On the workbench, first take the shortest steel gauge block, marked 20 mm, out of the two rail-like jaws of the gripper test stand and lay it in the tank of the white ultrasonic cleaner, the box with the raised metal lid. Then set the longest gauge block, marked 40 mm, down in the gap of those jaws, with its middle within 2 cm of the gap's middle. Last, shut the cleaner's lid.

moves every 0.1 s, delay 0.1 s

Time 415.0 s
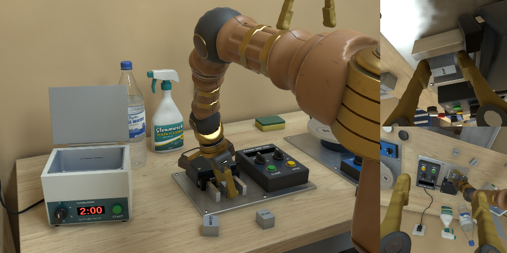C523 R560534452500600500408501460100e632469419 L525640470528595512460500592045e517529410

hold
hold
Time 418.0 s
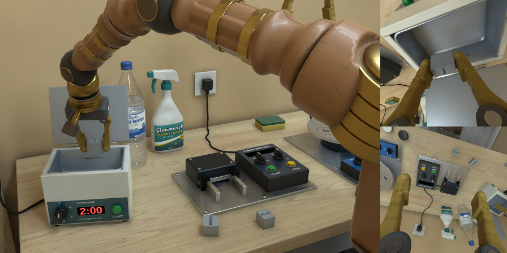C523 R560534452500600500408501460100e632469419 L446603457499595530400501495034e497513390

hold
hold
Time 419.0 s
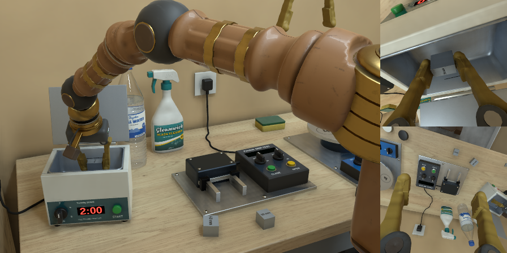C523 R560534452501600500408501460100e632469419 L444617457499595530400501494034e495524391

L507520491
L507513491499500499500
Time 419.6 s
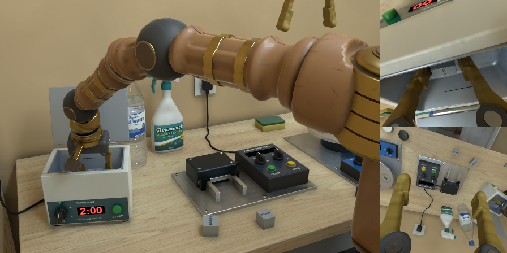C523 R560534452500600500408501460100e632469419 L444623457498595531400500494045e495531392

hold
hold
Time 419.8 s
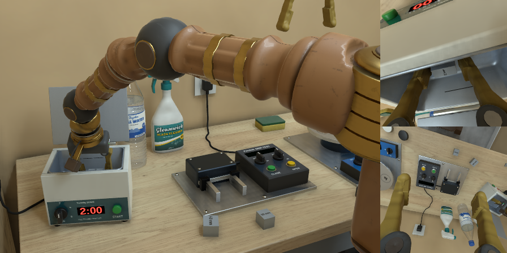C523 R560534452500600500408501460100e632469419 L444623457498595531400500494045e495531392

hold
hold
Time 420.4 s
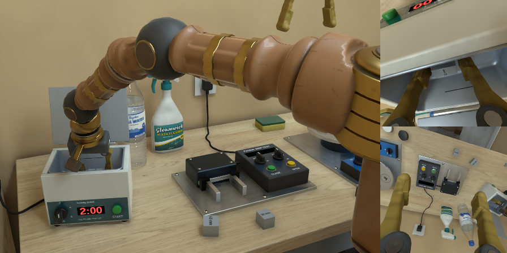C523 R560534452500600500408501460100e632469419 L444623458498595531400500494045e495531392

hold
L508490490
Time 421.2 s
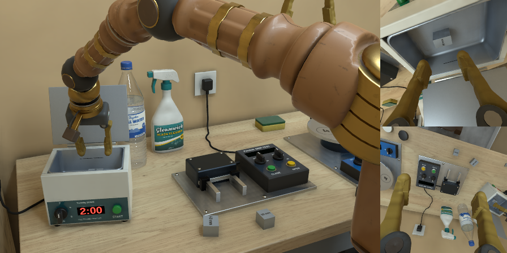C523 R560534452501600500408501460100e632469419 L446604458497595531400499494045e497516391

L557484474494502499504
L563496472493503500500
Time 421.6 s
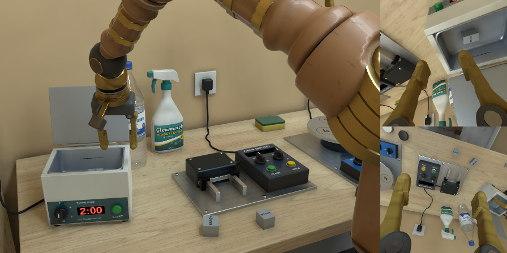C523 R560534452501600500408501460100e632469419 L463599451498597525400499497049e505498389

L566520473493503500504
L565524473493503500500
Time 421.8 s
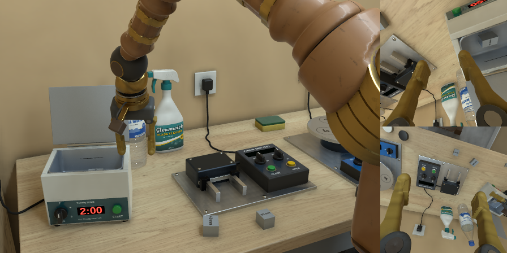C523 R560534452501600500408501460100e632469419 L474602447499598522400499498052e509493390

L564526473493503499500
L563528473494503499500
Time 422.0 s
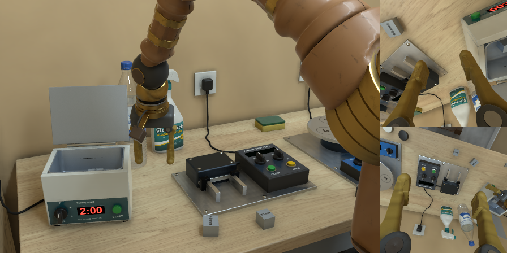C523 R560534452501600500408501460100e632469419 L484606444499598518400499500053e514490391

L562531474494503499500
L558532475494503500500
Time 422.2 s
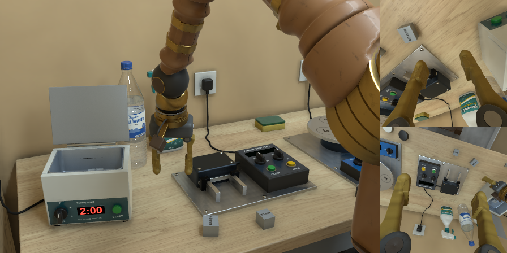C523 R560534452501600500408501460100e632469419 L494610440500599515400499502053e518490394

L553532477495502500503
L542527481496502500500
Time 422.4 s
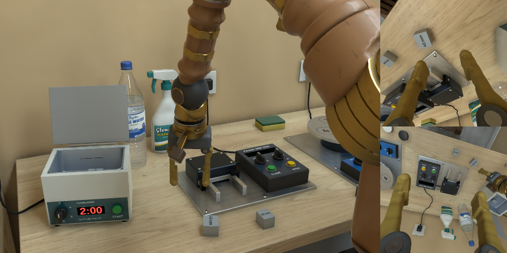C523 R560534452501600500408501460100e632469419 L503615436500599512400499503053e521491397

L531522486
L518514491
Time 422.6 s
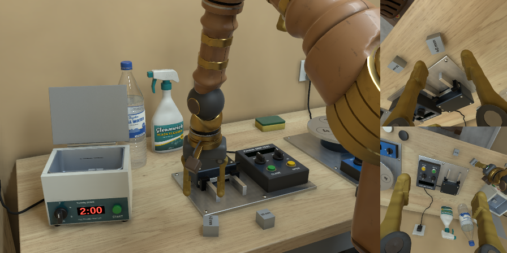C523 R560534452501600500408501460100e632469419 L510620434500600510400499504056e524493400

hold
hold
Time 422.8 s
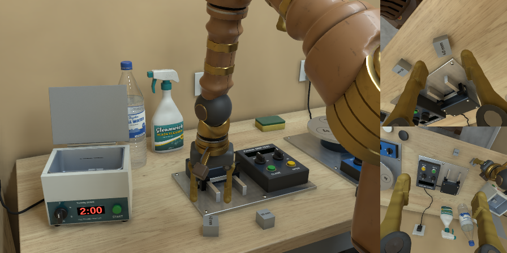C523 R560534452501600500408501460100e632469419 L513622433500600509400499505056e525494402

L502500498
hold
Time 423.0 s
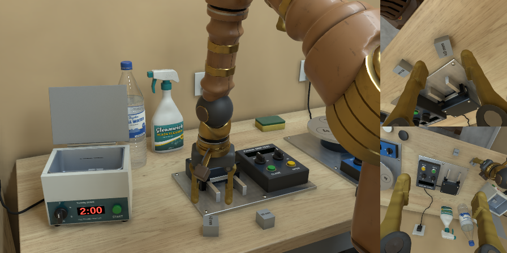C523 R560534452501600500408501460100e632469419 L513623433500600509400499505056e525495402

hold
hold
hold
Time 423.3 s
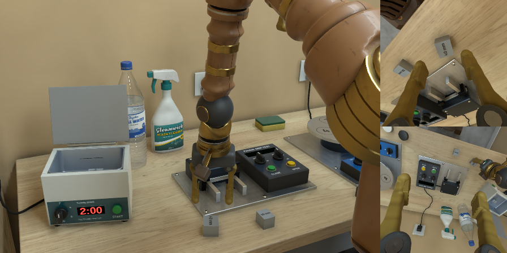C523 R560534452500600500408501460100e632469419 L513623433500600509400500505056e525495402

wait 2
L499500497
hold
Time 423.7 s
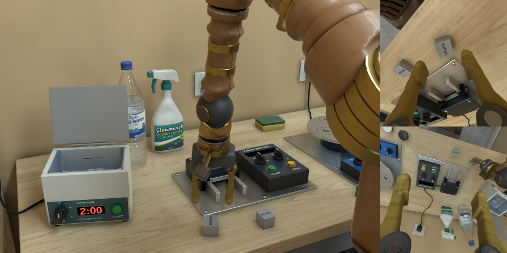C523 R560534452500600500408501460100e632469419 L513623433500600509400500505056e525495402

hold
hold
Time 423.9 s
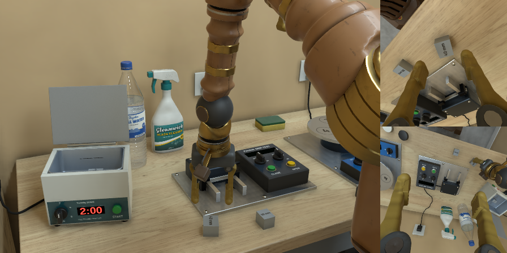C523 R560534452500600500408501460100e632469419 L513623432500600509400500505056e525495402

hold
L500511502500500500489
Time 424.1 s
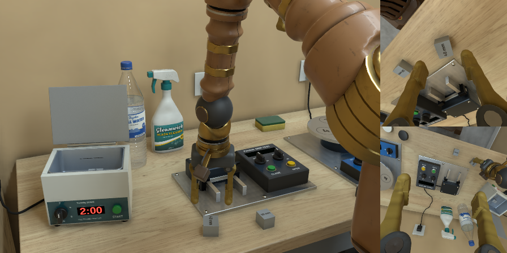C523 R560534452500600500408501460100e632469419 L513623432500600509400500505056e525495402

L500523505499500500500
L500534506499501500500
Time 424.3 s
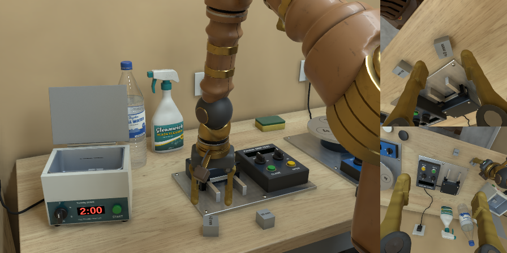C523 R560534452500600500408501460100e632469419 L513624433500600509400500505052e525495402

L500538505499501500500
L500536502
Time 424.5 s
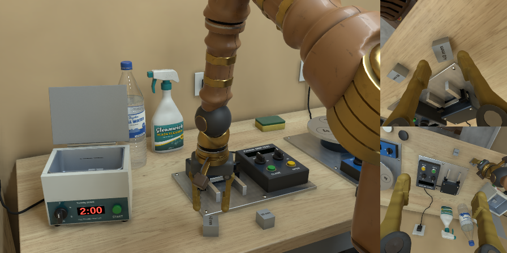C523 R560534452500600500408501460100e632469419 L513630434500600508400500505045e524500405

L500532499
L500526498
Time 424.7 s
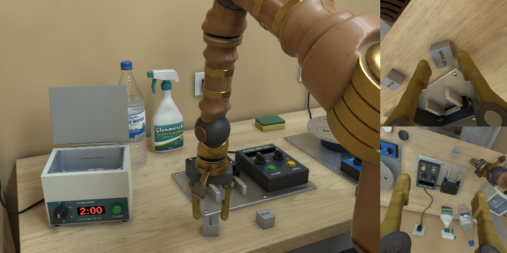C523 R560534452500600500408501460100e632469419 L513636435500600507400500506045e523506407

L500519498
L500512498
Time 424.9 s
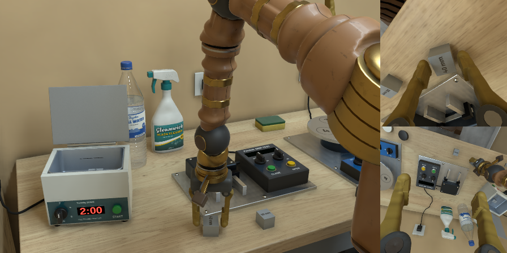C523 R560534452500600500408501460100e632469419 L513640435500600507400500506045e522510408

L500506498500500500500
hold
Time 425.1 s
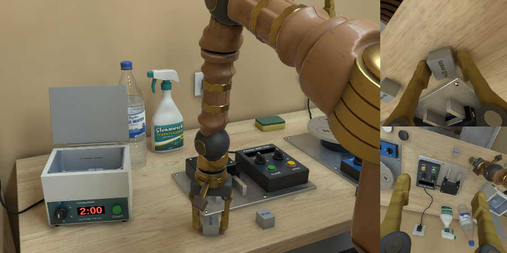C523 R560534452500600500408501460100e632469419 L513642435500600507400500506045e522513409

hold
hold
L501499497500500500478
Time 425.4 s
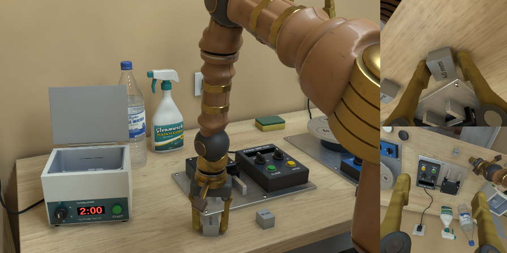C523 R560534452500600500408501460100e632469419 L513643435500600507400500506045e522513409

hold
hold
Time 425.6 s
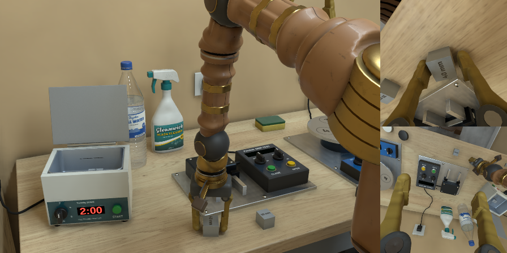C523 R560534452500600500408501460100e632469419 L513643435501600507400500506041e522513409

L500499498
hold
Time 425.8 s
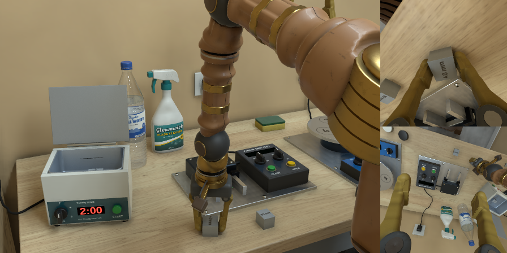C523 R560534452500600500408501460100e632469419 L513643435501600507400500506034e522513409

hold
L500487498
L500475498500501500500
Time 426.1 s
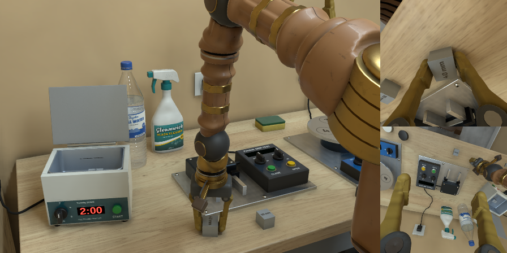C523 R560534452500600500408501460100e632469419 L513643435501600507400500506034e522513409

L501467501500504501500
L503465503500509500500
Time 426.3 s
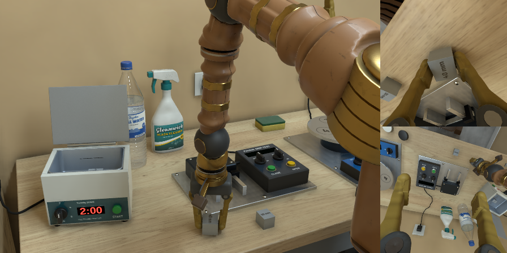C523 R560534452501600500408501460100e632469419 L513640435501600507400500506034e522511408

L504468508500515500500
L506471513500519500500
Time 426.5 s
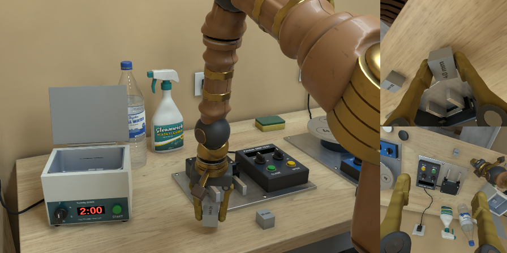C523 R560534452501600500408501460100e632469419 L513635436501600507401500510034e524506407

L507476518500522500500e514499506
L509480523500523501500e514504508
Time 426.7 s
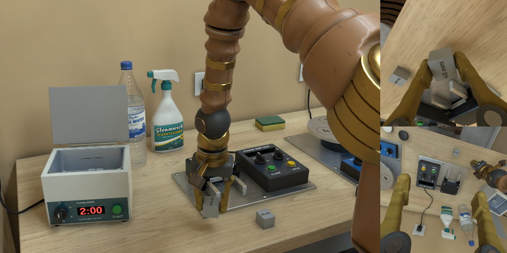C523 R560534452501600500408501460100e632469419 L514630437502600507402500520034e525503406

L511485525500524500500e512511510
L511488528501524500500
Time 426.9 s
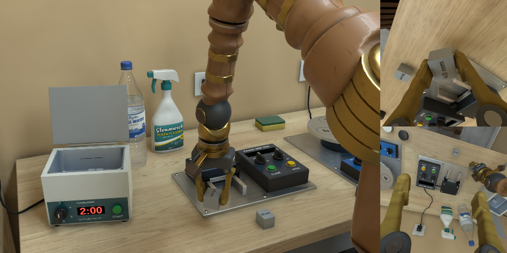C523 R560534452501600500408501460100e632469419 L515627441502600507405500532034e527501406

L511492528501524500500
L511495529501524500500
